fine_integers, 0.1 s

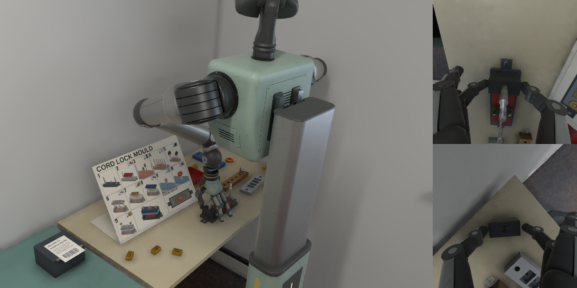R 292 -588 38, -15 -19 -97, -84 54 2, 61, tips 0 -40 145, 23 101 131, 0 39 147, -23 102 129. L 279 -86 47, -3 -1 -100, 99 11 -3, 55, tips 0 36 145, 23 -78 145, 0 -36 147, -23 -86 141. Base. Camera -629 968 1018, 58 -68 -44, -73 -68 8
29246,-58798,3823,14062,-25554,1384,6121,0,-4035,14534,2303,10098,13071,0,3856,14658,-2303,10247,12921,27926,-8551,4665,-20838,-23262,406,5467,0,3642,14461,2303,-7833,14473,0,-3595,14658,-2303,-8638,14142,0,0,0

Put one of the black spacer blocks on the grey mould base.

29113,-58835,3475,14072,-25549,1393,5283,0,-3542,14533,2303,10262,12957,0,3367,14657,-2303,10224,12986,27926,-8580,4746,-20842,-23268,406,6276,0,4143,14461,2303,-8533,14123,0,-4036,14658,-2303,-9003,13894,13,5,-1
